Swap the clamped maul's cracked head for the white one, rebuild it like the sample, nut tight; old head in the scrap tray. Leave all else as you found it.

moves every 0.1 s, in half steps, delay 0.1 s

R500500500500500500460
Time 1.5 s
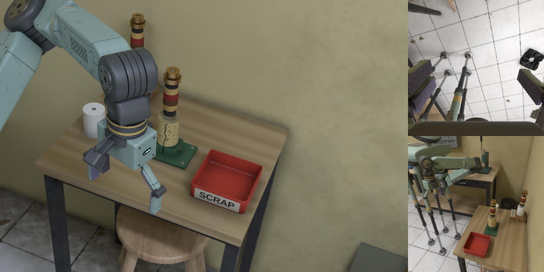C539 R482667413500600500580500439120e431628485

R500498507500500500460
R503494518500500500460
R507486537500500500460
R511478558500500500460
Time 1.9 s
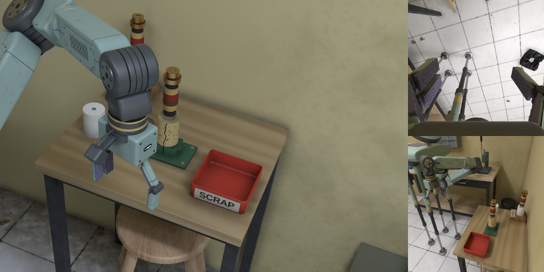C539 R483666417500600500579500439097e430629486

R512472580500500500460
R516468597500500500462
R517468602
R518470605e455496508
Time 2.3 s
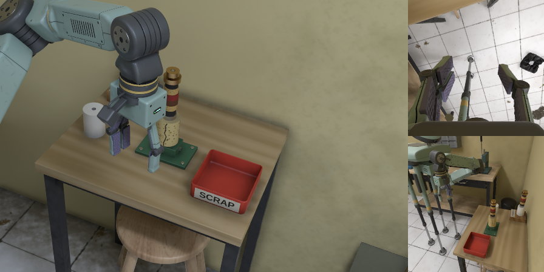C539 R486659437500600499579500439061e422634491

R519474603e452480501
R518474605e467492503
R519476610e471488498
R519480606e474480493
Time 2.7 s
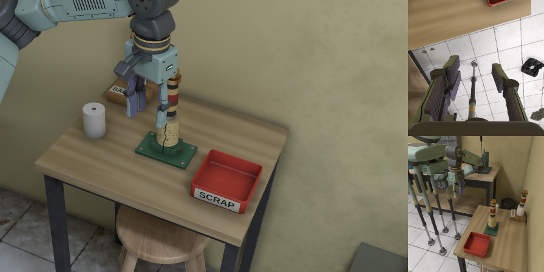C539 R490654460500600499579500439050e414632491

R518482608e486488496
R518486608
R519488610
R518490608e510494495
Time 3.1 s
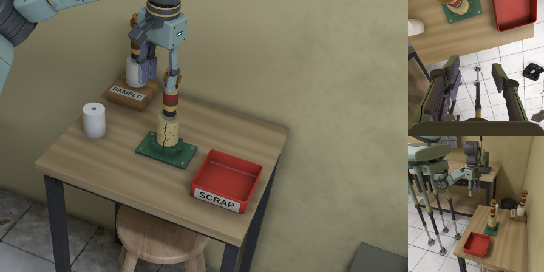C539 R493650484500600499579500439050e414631491

R519494603e512486491
R518496589e517488492
R515498568e516494493
R509500546
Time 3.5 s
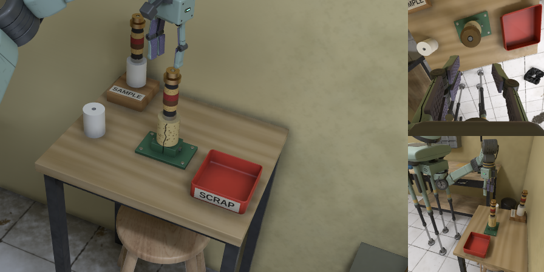C539 R496649503500600499579500439050e417629489

R505500522
hold
hold
hold
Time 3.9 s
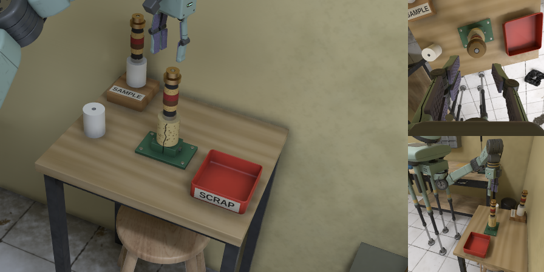C539 R497649506500600499579500439050e418629489

R502500501
R504506505
R507516507501500498493
R511532509
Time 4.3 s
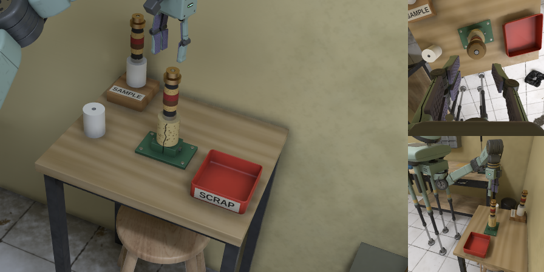C539 R497651507500600500579500439049e418630490

R512544512
R510548511
R504542505
R502532501
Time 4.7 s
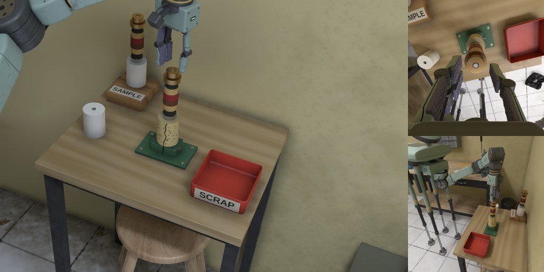C539 R499660509501600500579500439043e418635492

R500522500
R500512500
hold
hold
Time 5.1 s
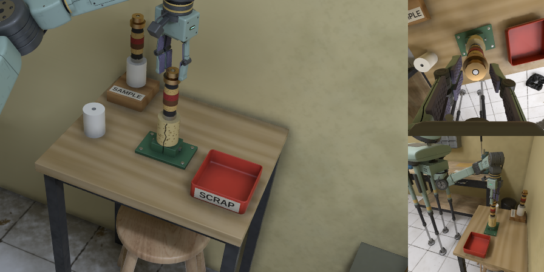C539 R499663509501600500579500439043e417636493

R498500499
R498500499501500503460
R500500500501500503460
R500500500500500500460
R500500500500500500463
hold
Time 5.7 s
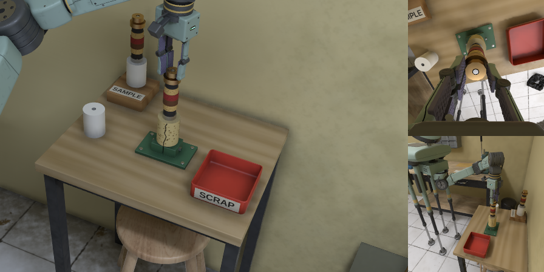C539 R499663509500600500579500439031e417636493

hold
hold
hold
hold
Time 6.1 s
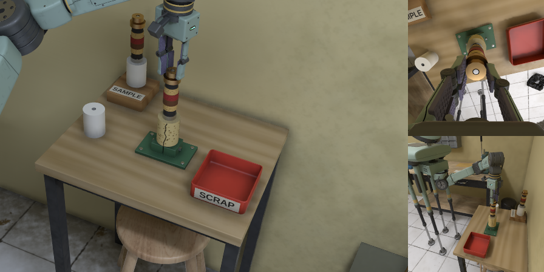C539 R499663509499600500579501439030e417636493

hold
R500500500500452500500
R500500500500404500500
R500500500501386498500
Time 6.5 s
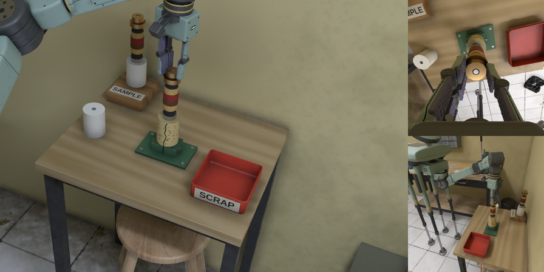C539 R499663509499600500592501460030e417634492

R500500500501384498500
R500500500501386498500
R500500500501386498500
R500500500501384498500
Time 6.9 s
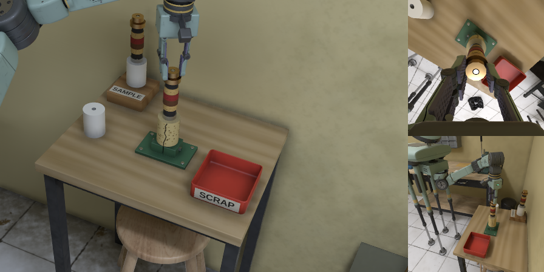C539 R499663509499600500589500545030e416630490

R500500500501386498500e491472488
R500500500501386498500e494486494
R500500500501384498500
R500500500501384498500e498498499
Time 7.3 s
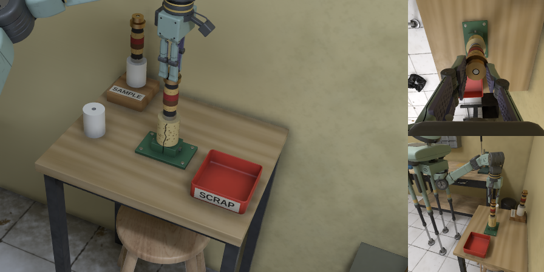C539 R499663509499600500523500597030e415626488

R500500500501386498500e498506503
R500500500500384500500
R500500500500386500500e499502502
R500500500500386500500
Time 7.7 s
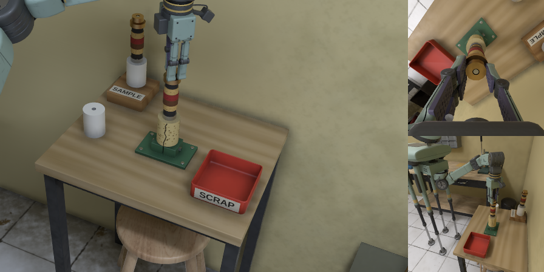C539 R499663509500600500441500581030e415627489

R500500500500386500500e500500500
R500500500500384500500e500502500
R500500500500384500500e500498500
R500500500500384500500e500500500
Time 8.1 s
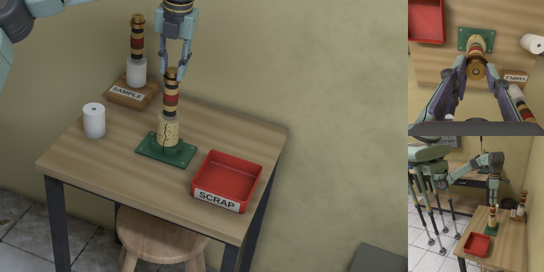C539 R499663509500600500400500508030e414626488

R500500500500382500500
R500500500500384500500e501504503
R500500500500384500500
R500500500500386500500e498486492
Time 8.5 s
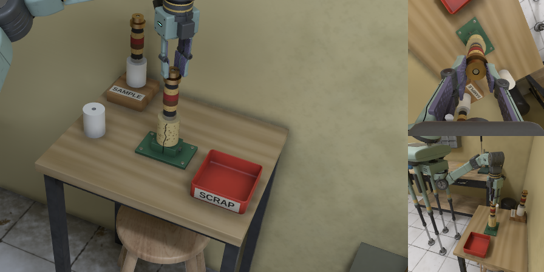C539 R499663509500600500430500428030e414626488

R500500500500394500500
R500500500500434500500
R500500500500476500500
hold
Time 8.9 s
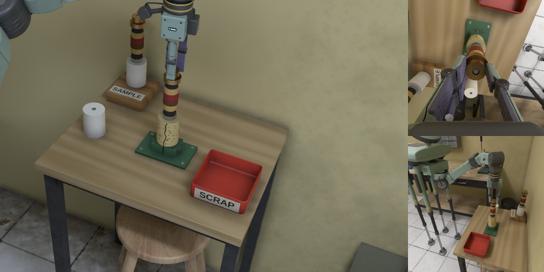C539 R499663509500600500485500401030e414623486

hold
R500500500500500500510
R500500500500508500508
R500500500500550500500
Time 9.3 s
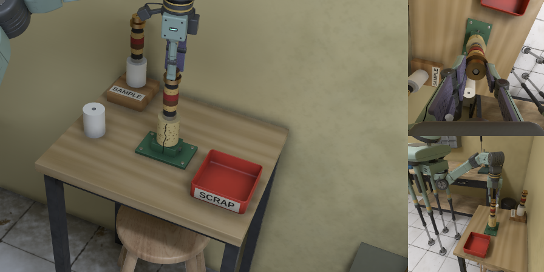C539 R499663509500600500483500401035e414623486

R500500500500594500500
R500500500500612500500
R500500500500614500500
R500500500502616501500
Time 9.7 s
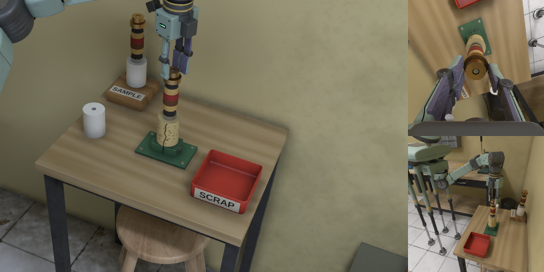C539 R499663509500600500419500442038e415628489

R500500500502618501500
R501500498500620500500
R500500500500616500500e506530513
R500502500500616500500
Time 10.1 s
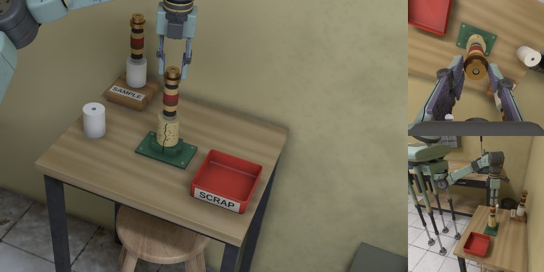C539 R499663509500600500404500527038e416633492

R500502500499616502500
R500500500502616501500
R500500500500618500500e502502501
R500500500500618500500e498494499
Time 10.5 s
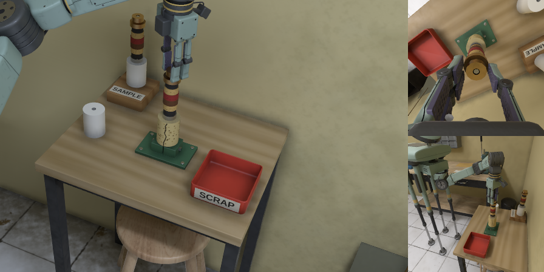C539 R499663509500600500460500591038e417636493

R499500502500616500500
R500500500500618500500e502502501
R500500500500618500500e499494497
R500498500500618500500
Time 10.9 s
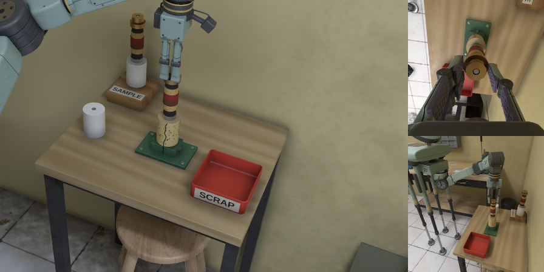C539 R499663509500600500545500589038e417636493

R500500500500618500500
R500502500500618500500e498496499
R500500500500618500500
R500498500502618501500
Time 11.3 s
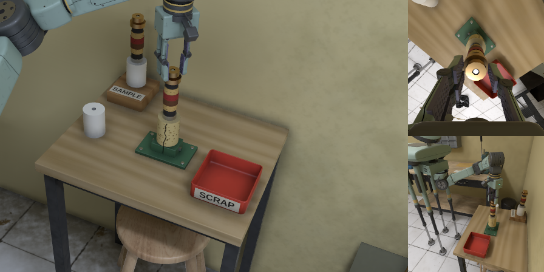C539 R499663509500600500598500522038e417636493

R500500500500618500500e497494498
R500502500500616500500
R500498500500618500500
R500500500500618500500
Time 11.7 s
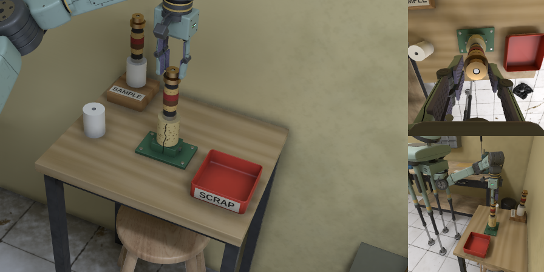C539 R499663509500600500578500437038e417637493

R500502500502608501487
R500500500502566501500
R500500500500516500500
R500500500500454500500
